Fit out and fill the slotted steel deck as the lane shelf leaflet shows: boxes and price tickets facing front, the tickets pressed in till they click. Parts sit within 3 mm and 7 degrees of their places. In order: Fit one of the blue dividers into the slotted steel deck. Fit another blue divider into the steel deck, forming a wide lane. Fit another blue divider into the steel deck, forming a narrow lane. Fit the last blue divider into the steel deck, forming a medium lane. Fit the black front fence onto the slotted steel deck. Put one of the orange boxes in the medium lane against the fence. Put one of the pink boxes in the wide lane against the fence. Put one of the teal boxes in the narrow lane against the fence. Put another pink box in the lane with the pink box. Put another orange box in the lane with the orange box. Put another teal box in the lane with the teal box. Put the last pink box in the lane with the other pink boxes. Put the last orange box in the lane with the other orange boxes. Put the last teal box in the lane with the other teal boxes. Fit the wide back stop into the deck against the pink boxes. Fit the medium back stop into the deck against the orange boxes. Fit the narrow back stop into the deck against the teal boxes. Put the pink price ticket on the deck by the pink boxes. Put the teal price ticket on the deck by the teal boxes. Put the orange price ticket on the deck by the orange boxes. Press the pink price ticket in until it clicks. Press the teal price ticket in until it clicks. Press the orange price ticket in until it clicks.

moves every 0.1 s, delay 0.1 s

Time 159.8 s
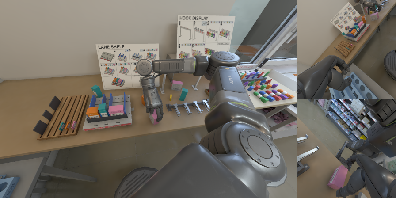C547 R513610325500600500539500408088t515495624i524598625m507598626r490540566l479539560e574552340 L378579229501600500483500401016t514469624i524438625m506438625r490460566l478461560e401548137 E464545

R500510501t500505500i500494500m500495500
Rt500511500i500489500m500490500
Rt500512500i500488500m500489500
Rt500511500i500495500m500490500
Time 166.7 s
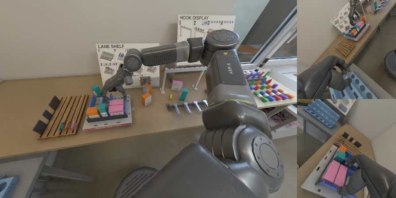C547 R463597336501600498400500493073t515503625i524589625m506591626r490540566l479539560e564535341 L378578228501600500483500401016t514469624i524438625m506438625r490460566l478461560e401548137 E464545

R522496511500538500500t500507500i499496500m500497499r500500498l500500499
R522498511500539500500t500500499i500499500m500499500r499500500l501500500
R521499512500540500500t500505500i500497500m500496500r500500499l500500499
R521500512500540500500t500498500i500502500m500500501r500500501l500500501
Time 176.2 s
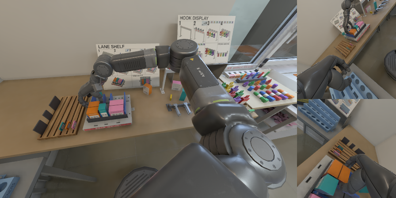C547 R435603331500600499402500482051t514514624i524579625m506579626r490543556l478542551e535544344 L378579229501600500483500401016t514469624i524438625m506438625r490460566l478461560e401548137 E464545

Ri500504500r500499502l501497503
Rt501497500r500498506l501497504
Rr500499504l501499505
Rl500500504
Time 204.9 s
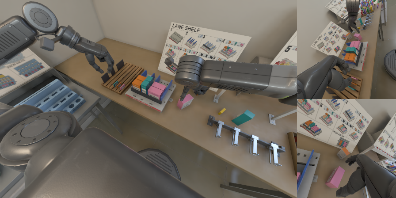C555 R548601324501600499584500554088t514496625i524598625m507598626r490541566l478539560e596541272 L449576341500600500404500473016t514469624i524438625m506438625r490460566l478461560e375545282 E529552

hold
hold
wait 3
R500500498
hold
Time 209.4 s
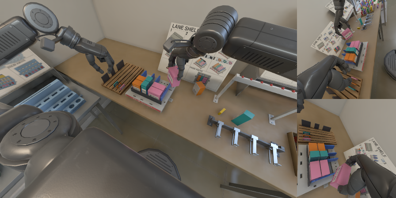C555 R528578340500600499471501596066t515506624i523587625m506587625r490542556l478542551e599538269 L449576341500600500404500473016t514469624i524438625m506438625r490460566l478461560e375545282 E529552

R482497514501462500500
R482498514501464500500
R485499512500469500500e474510515
R489500508500477501500
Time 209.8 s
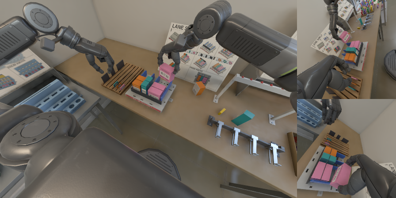C555 R520577346501600499427501569066t515506624i523587625m506587625r490542556l478542551e591545275 L449576341500600500404500473016t514469624i524438625m506438625r490460566l478461560e375545282 E529552

R494499504501486500500
hold
hold
hold
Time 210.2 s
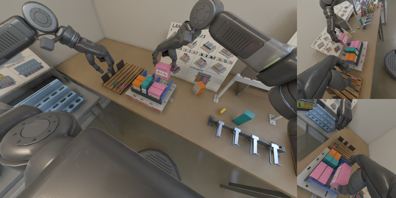C555 R517577348500600500414501550066t515506624i523587625m506587625r490542556l478542551e585546278 L449576341500600500404500473016t514469624i524438625m506438625r490460566l478461560e375545281 E529552

hold
R501505500499500501500
R501512500
R501522500499500501500
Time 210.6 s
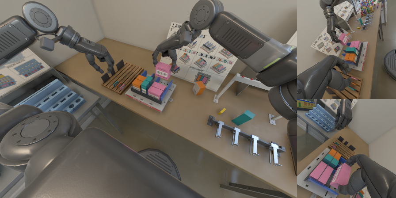C555 R517577348500600499414500551066t515506624i523587625m506587625r490542556l478542551e585547279 L449576341500600500404500473016t514469624i524438625m506438625r490460566l478461560e375545282 E529552

R501526499
R501526499
R501522499
R500517499
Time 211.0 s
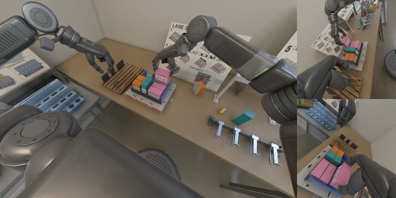C555 R517587348499600498414500551066t515506624i523587625m506587625r490542556l478542551e586553278 L449576341500600500404500473016t514469624i524438625m506438625r490460566l478461560e375545282 E529552

R500512499
hold
R501501499
hold
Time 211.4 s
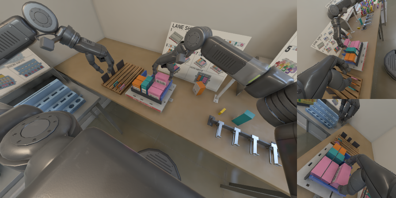C555 R517593348499600498414500551066t515506624i523587625m506587625r490542556l478542551e586556278 L449576341500600500404500473016t514469624i524438625m506438625r490460566l478461560e375545282 E529552

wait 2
R500504499
R500510498501499501500e501504500
R499517497
R500519496
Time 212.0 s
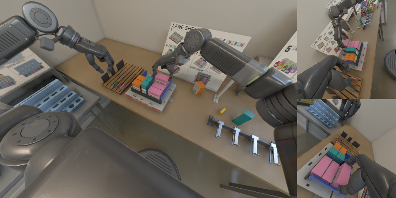C555 R517595348499600499414500550066t515506624i523587625m506587625r490542556l478542551e587557278 L449576341500600500404500473016t514469624i524438625m506438625r490460566l478461560e375545282 E529552

R499517496
R500511498t500511500i500494500m500495500r500501500
R501505499t500504500i500498500m500498500
R501501499t500499500i500501500m500501500r500499500
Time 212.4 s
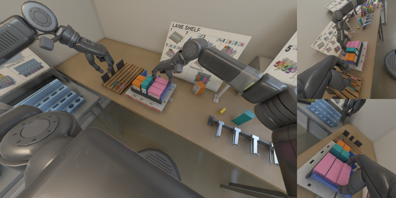C555 R516602347499600499413499550066t515506625i524587625m506587625r490542556l478542551e587561277 L449576341500600500404500473016t514469624i524438625m506438625r490460566l478461560e375545282 E529552

Rt500499500i500501500m500501500r500499500
Rt500499500i500502500m500502500
Rt500498500i500503500m500502500
Rt500495500i500505500m500505500r500500501l500499501
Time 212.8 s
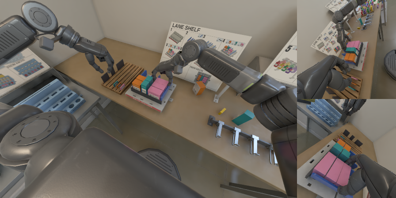C555 R516602347499600499413499550070t515504624i524588625m506589625r490541556l478542551e588561277 L449576341500600500404500473016t514469624i524438625m506438625r490460566l478461560e375545282 E529552

Rr500499502l500499504
Rt500498500r500499506l500499503
Ri500501500r500499504l501499505
R501498499r500500503l501499504
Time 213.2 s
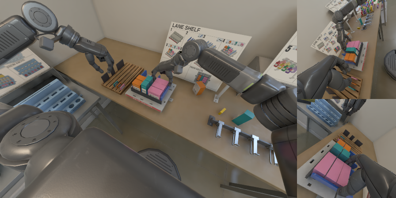C555 R516602347499600499413499550079t515499624i524593626m506593625r490541559l478540554e588561277 L449576341500600500404500473016t514469624i524438625m506438625r490460566l478461560e375545282 E529552

R501491499r500500502l501499504
R501480499r500500502
R500462499r500500502
R501448498r500500502l500500501e497470502 L502499499t501504500i500496500m500496500
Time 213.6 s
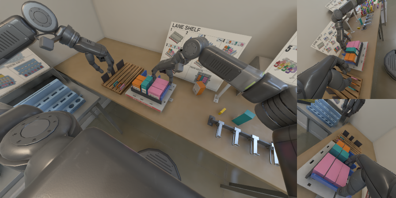C555 R516597347499600499413499550079t515500624i524594626m506593625r490540563l479539559e587557278 L449576341500600500404500473016t514469624i524438625m506438625r490460566l478461560e375545282 E529552

R508443491500502500500r500500502e506466497 L508500499500497500500t501510500i500491500m500490500
R518451481500504500500r500500502 L518502500500494500500t500515500i500486500m500485500
R534469467500507500500 L535506500500488500500t500517500i500483500m500483500
R545485456500509500500 L551508501500483500500t500517500i500483500m500483500
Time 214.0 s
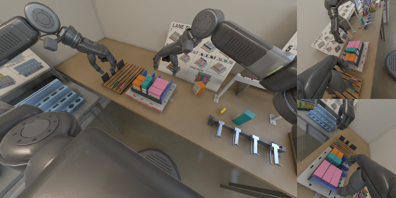C555 R519579344499600499415499552079t515500624i524594626m506593625r490540565l478539559e591548276 L452576341500600499405500470033t515477624i524429625m506429625r490460566l478461560e376545283 E529552

R552497450499510500500e555497455 L563511502500478500500m500489500
R552500449499510500500e551500451 L567511503501477500500
R551500449499510500500e547501446 L567512503501476500500
R551501448499511500500e543503441 L567513503501475500500
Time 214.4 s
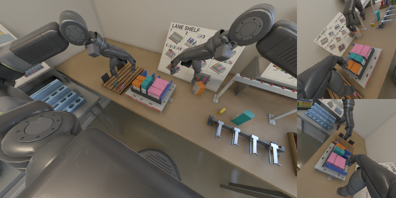C555 R540575324499600500423499564079t515500624i524594626m506594625r490540566l479539560e616547254 L477581342500600499418499443066t515494624i524413625m506412625r490460566l478461560e388554308 E529552

R551500448499511500500 L568512503501475500500
R551500447499511500500 L569512502501475500500
R551500447499510500500 L569512502501475500500e587517550
R552500447499510500500 L568512502501475500500
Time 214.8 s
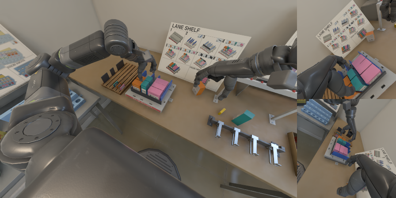C555 R557576306499600500432499574079t515500624i524594626m506594625r490540566l479539560e627548235 L500586344500600499438499421067t515494624i524413625m506412625r490460566l478461560e410563327 E529552

R552499447500510499500 L567512503501475501500
R551499448500510499500 L567513502500475501500e586495518
R551500448499511500500 L567513502500475501500e583476510
R551500448499511500500 L567513503501475500500e580467502
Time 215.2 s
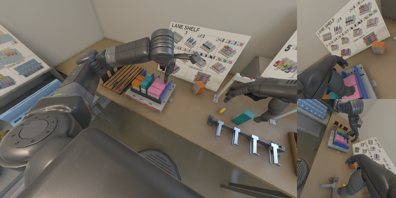C555 R577575286499600501443499582079t515500624i524594626m506594625r490540566l479539560e632550204 L526591345500600499468499405067t515494624i524413625m506412625r490460566l478461560e444565339 E529552

R550499449499510500500 L565512503501476500500e578471493
R549499448499510499500 L565513503501476500500e579478484
R549499449500510500500 L561511504501477500500e577484476
R549499449500511500500 L556511504501478500500e571493470
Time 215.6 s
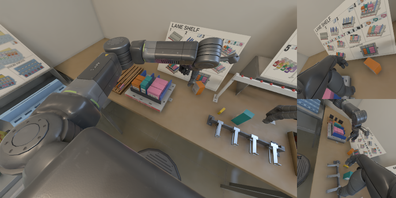C555 R600576264499600501458499591079t515500624i524594626m506594625r490540566l479539560e622551167 L556597346500600500504500400067t515494624i524413625m506412625r490460566l478461560e483553335 E529552

R546499452499510500500 L541508503500484500500
R542499456499509499500 L526505502500489499500
R531499467499507499500e480503475 L510502503
R520498478499505499500 L502500502
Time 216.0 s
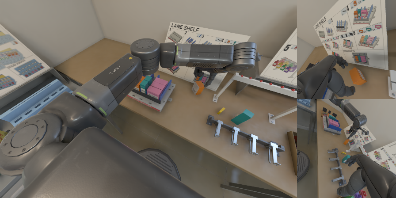C555 R616576247499600501469499595079t515500624i524594626m506594625r490540566l479539560e613551153 L570600348499600500523500403067t515494624i524413625m506412625r490460566l478461560e497553328 E529552

R509498490 L499500501500500500500
R503499497
R500499501500500500500 L499499500
hold
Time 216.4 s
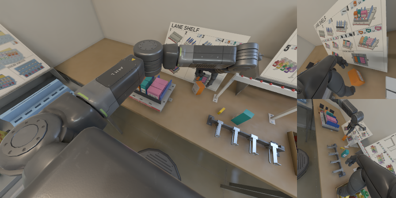C555 R622576241500600500473500596079t515500624i524594626m506594625r490540566l479539560e610552149 L572601348500600500525500403067t515494624i524413625m506412625r490460566l478461560e499553327 E529552

hold
hold
R498499500
R497498501 L498499499
L498498499
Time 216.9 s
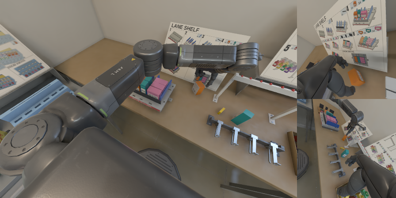C555 R622576241500600500473500596079t515500624i524594626m506594625r490540566l479539560e610552149 L572600348500600500525500403067t515494624i524413625m506412625r490460566l478461560e498553327 E529552

hold
hold
hold
L498505502500501500500
L498512504500502500500
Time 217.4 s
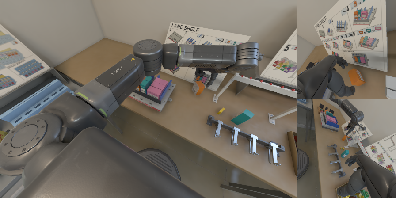C555 R622575242500600500473500596079t515500624i524594626m506594625r490540566l479539560e610552150 L571600348500600500525500403067t515494624i524413625m506412625r490460566l478461560e498553327 E529552

L498519504500502500500
L498522503
L499520501500501499500
L499514500t500495500i500504500m500503500
